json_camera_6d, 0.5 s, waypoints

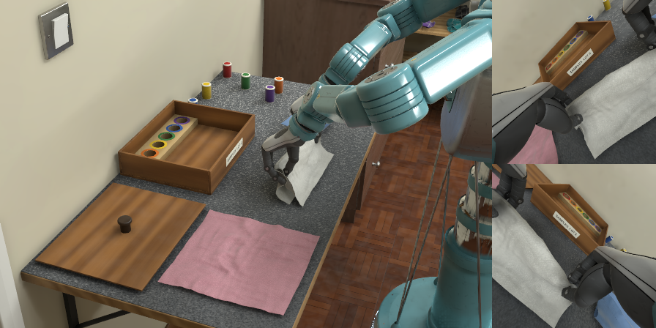R 153 -65 1603, 10 87 49, -93 -9 36, 0, tips 16 29 123, 21 43 123, 4 43 123. L 83 28 1451, 10 87 48, 93 10 -36, 0, tips 19 -48 121, 21 -62 123, 5 -46 125. Base. Camera 845, 1 -85 -53
{"right": {"position": [0.153, -0.065, 1.603], "rotation": [-0.357, 0.489, -0.796, -0.928, -0.092, 0.360], "gripper": 0.000, "thumb": [0.016, 0.029, 0.123], "index": [0.021, 0.043, 0.123], "middle": [0.004, 0.043, 0.123]}, "left": {"position": [0.083, 0.028, 1.451], "rotation": [0.364, -0.484, 0.796, 0.926, 0.097, -0.365], "gripper": 0.000, "thumb": [0.019, -0.048, 0.121], "index": [0.021, -0.062, 0.123], "middle": [0.005, -0.046, 0.125]}, "base": [0.000, 0.000, 0.000]}

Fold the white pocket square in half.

{"right": {"position": [0.132, -0.057, 1.618], "rotation": [-0.357, 0.492, -0.794, -0.918, -0.028, 0.395], "gripper": 0.000, "thumb": [0.017, 0.041, 0.120], "index": [0.019, 0.035, 0.119], "middle": [0.004, 0.041, 0.122]}, "left": {"position": [0.062, 0.036, 1.465], "rotation": [0.361, -0.486, 0.796, 0.917, 0.031, -0.397], "gripper": 0.000, "thumb": [0.017, -0.053, 0.119], "index": [0.021, -0.061, 0.124], "middle": [0.005, -0.041, 0.123]}, "base": [0.000, 0.000, 0.000]}
